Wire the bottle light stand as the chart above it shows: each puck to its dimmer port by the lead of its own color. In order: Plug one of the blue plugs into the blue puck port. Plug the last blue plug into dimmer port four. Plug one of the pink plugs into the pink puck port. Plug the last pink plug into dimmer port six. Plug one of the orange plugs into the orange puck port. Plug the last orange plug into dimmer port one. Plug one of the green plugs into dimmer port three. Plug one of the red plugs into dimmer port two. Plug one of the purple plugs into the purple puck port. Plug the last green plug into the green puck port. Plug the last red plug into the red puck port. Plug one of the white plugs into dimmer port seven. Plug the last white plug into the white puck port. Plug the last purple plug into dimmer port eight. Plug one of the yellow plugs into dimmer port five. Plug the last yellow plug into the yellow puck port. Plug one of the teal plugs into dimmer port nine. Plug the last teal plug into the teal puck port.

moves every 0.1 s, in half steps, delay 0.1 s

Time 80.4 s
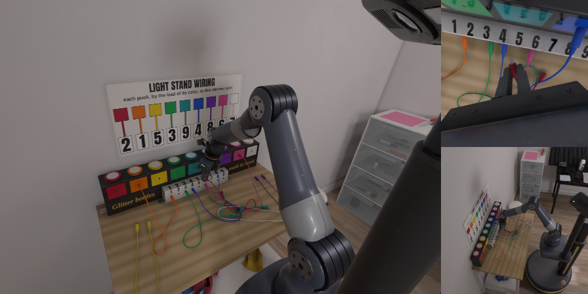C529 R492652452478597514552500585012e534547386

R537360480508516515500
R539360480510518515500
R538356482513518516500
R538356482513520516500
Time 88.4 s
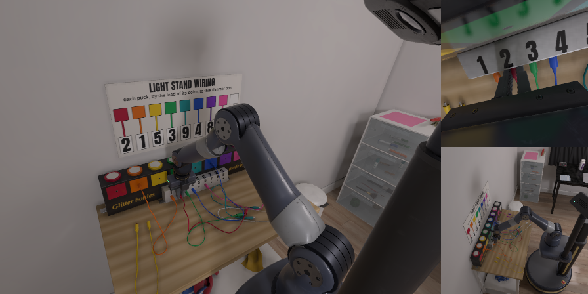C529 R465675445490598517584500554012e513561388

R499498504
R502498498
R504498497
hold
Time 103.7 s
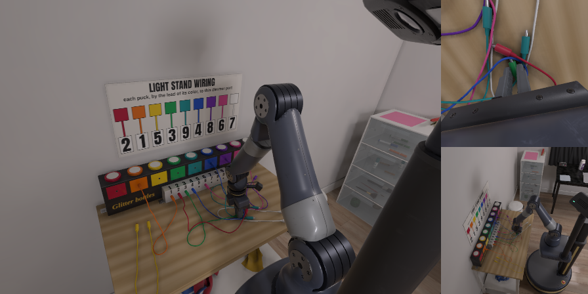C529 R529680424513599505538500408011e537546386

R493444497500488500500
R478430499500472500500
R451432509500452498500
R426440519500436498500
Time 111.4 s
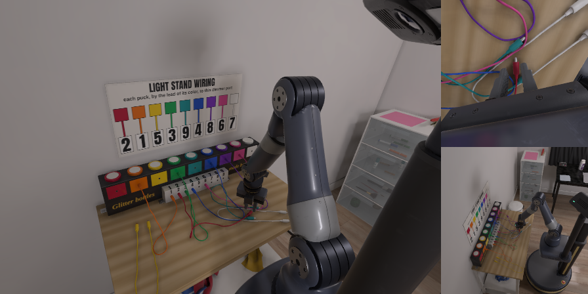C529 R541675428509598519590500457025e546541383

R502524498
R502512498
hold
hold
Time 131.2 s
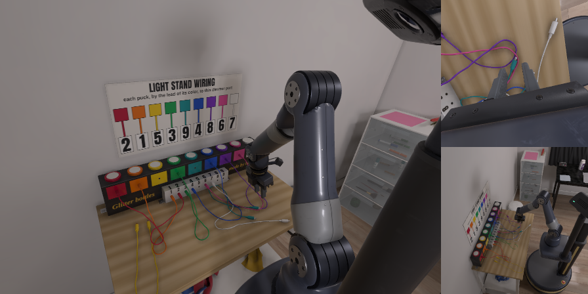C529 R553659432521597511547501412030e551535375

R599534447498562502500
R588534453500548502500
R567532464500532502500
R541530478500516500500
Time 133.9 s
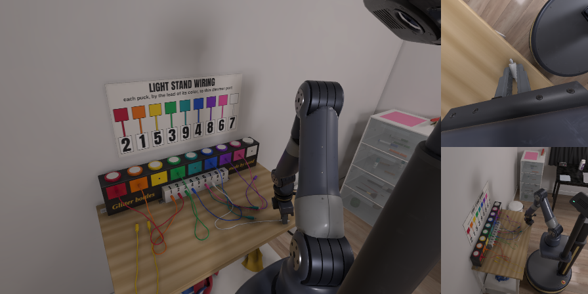C529 R576680418521598500501500400011e563543389

R501440510500486500500
R498428531500470502500
R493436564500452502500
R486448595498436500500
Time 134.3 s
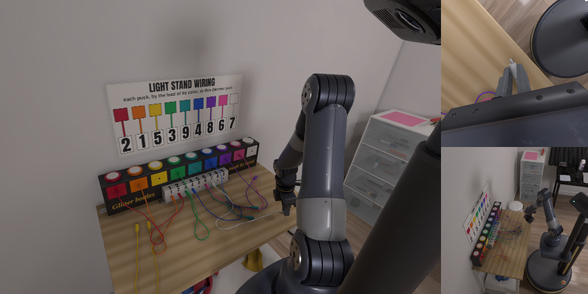C529 R576668422520598503513500401011e563537379

R480460610498422500500
R480472610500416502500
R480474612502412502500
R479476606502414500500
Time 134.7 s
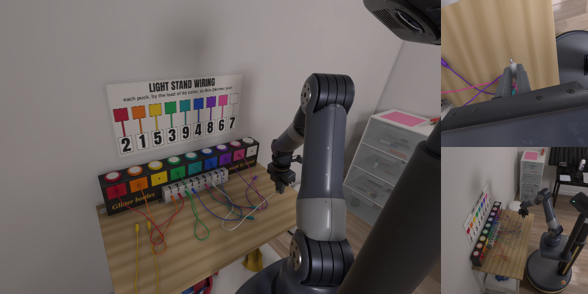C529 R572659444515598512563500423011e563538381

R479476604500412500500
R479476602500414502500
R479476604502414502500
R478476610502414500500
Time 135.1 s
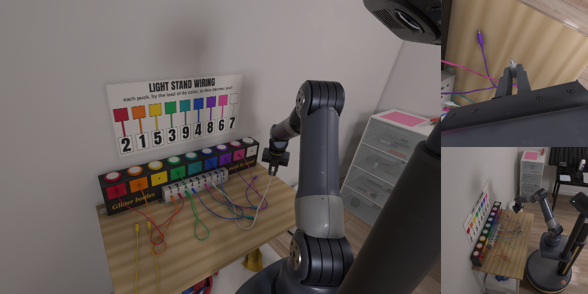C529 R568654468504598518597500478011e563544390

R474480613500418500500
R470486610500426502500
R466498600502446502500
R466510584504464499500
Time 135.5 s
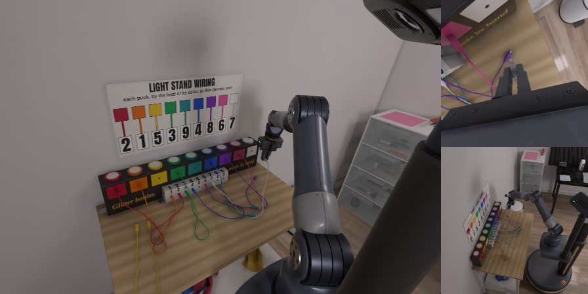C529 R563650493492598516592501538011e564559405

R470516559502482500500
R477514538
R489508518502500500500
hold
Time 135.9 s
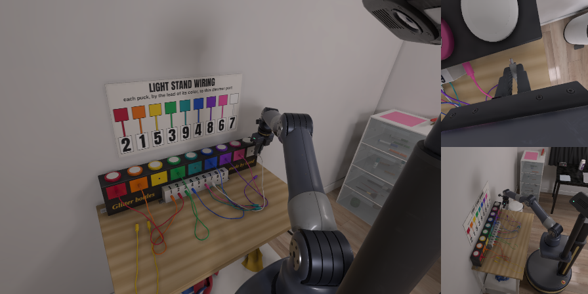C529 R556654507490598515585501553011e562575415

hold
hold
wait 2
R502496498
hold
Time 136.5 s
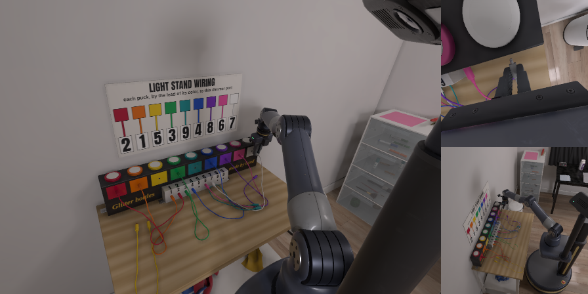C529 R556654508490598516585500553011e562576416

hold
hold
hold
hold
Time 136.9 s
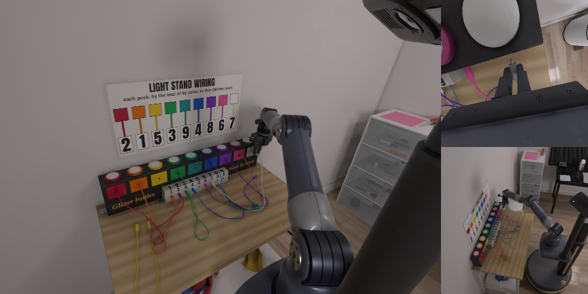C529 R556654507490598516585500553011e562576416

R498498502
R495500507
R493502507
R493500507
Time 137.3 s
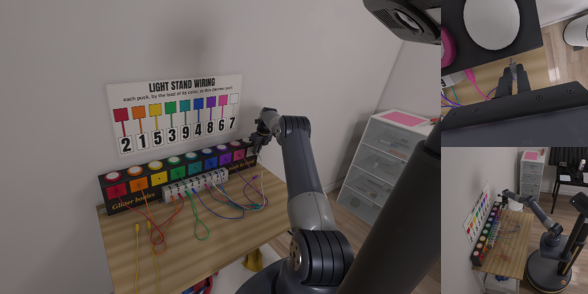C529 R555654508490598516585500553011e561577416

R493498509
R493496509
R493498509
R492498511
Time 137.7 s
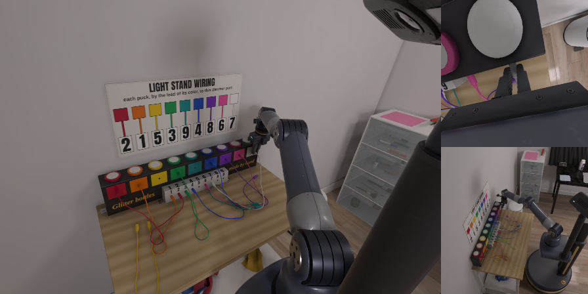C529 R554654510490598515585500553011e561581418

R490498514
R488498516
hold
hold
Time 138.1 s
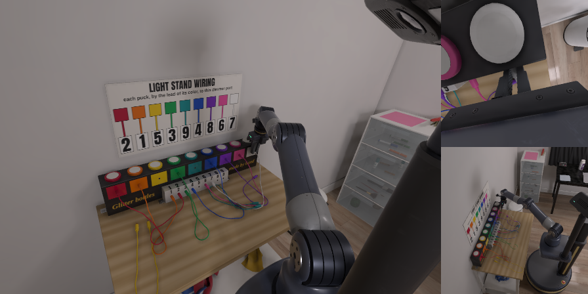C529 R553654512491598514585500553011e560585419

R496498503
R502498498
R501498496
hold
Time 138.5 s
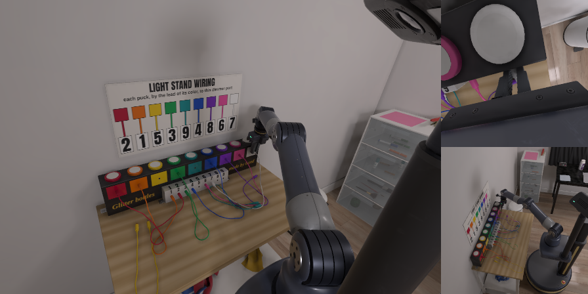C529 R553654512490598516585500553011e560583419

hold
hold
hold
R500498498500498500512
hold
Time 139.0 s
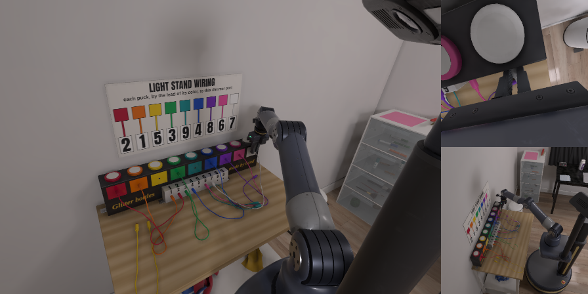C529 R553654512490598516585500553012e560582418

R502498498500500500500
hold
R501488496
R503472491
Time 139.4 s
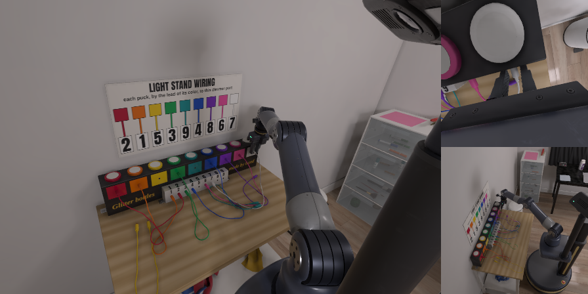C529 R553654511490598516585500553023e560582418

R503458481500510500500
R505454467500528500500
R502460457500552500500
R501476449500574500500
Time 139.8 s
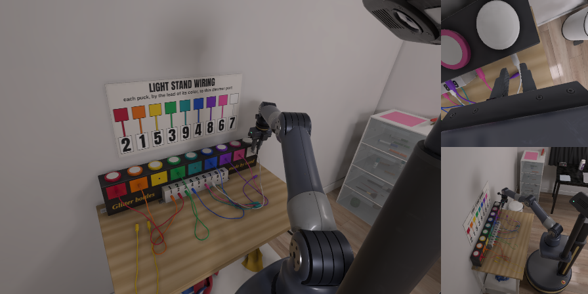C529 R554646507492598518592500540023e560573414

R501492449500584500500
R501502449502588500500
R501520455502588500500
R503538463500588500500
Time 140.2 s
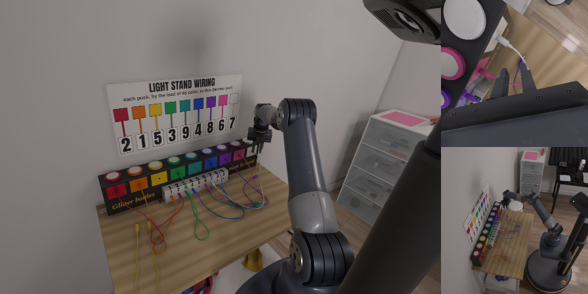C529 R554645496504598520598500478023e557560405

R503548477500570500500
R502546490500538500500
R501530496500512500500
R500514498
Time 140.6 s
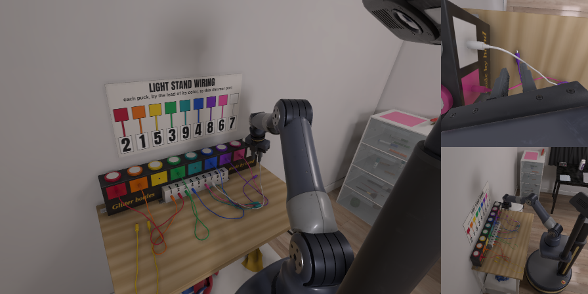C529 R554655492512598517580500440023e555560406

R500500498500500500500
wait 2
R500508498
R501522496
R501536494
